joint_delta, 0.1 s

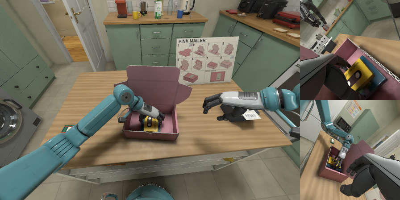R joints 38 89 -34 133 109 -39 -29, 385 -233 995, 12 22 -97, 46 85 25, 38, tips 15 20 124, 21 73 126, 4 73 125. L joints 45 15 -46 96 60 -79 -43, 450 -4 833, 9 -2 -100, 6 100 -1, 86, tips 15 4 124, 21 -97 126, 4 -97 126. Torso joints 278. Base. Head 0 49. Camera 158 0 1331, 66 0 -75, 0 -100 0

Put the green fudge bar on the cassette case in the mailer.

R500501500500501501499499t500500500i500500500m500500500 L514502506528507475527499t500499500i500500500m500500500 B500500500
